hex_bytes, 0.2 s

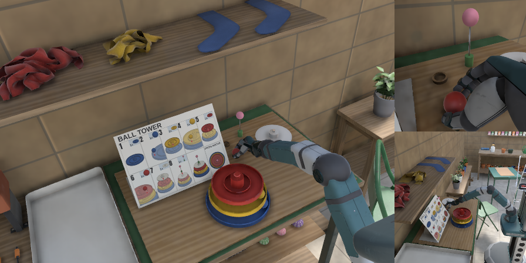R 90 1014 1100, -63 75 21, 32 0 95, 36, tips 15 18 124, 21 69 125, 4 69 125. Base. Camera 1050, -5 63 78, 100 9 0

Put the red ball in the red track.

800800800800800800A7380080080080080F8018007D5800800800800
